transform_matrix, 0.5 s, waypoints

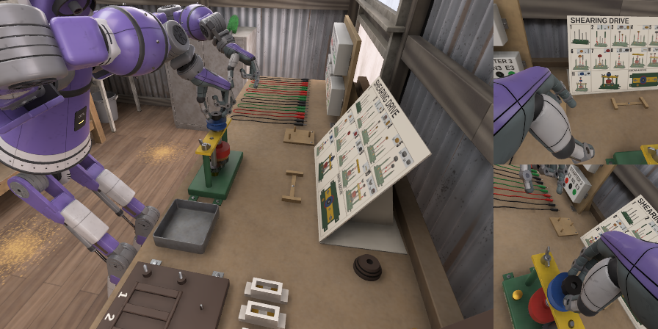R 474 2 198, -1 0 -100, 78 62 -1, 26, tips 14 27 124, 24 68 125, 7 68 124, -10 40 63. L 511 206 211, 10 -56 -82, -98 -17 0, 41, tips 15 -8 124, 15 -85 125, 7 -44 74, -10 -40 66. Base. Camera 694 -679 529, -16 80 -58, 98 19 0
right matrix: -0.621 0.783 -0.011 0.474 0.783 0.621 0.000 0.002 0.007 -0.008 -1.000 0.198; gripper: 0.026; thumb: 0.014 0.027 0.124; index: 0.024 0.068 0.125; middle: 0.007 0.068 0.124; ring: -0.010 0.040 0.063
left matrix: 0.144 -0.985 0.099 0.511 -0.807 -0.175 -0.564 0.206 0.572 0.001 -0.820 0.211; gripper: 0.041; thumb: 0.015 -0.008 0.124; index: 0.015 -0.085 0.125; middle: 0.007 -0.044 0.074; ring: -0.010 -0.040 0.066
base: 0.000 0.000 0.000

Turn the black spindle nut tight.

right matrix: 0.383 0.924 -0.013 0.474 0.924 -0.383 0.006 0.002 0.001 -0.014 -1.000 0.198; gripper: 0.010; thumb: 0.017 0.041 0.121; index: 0.023 0.061 0.124; middle: 0.006 0.062 0.123; ring: -0.010 0.040 0.059
left matrix: 0.144 -0.985 0.099 0.511 -0.807 -0.175 -0.564 0.206 0.573 0.001 -0.820 0.211; index: 0.015 -0.086 0.125
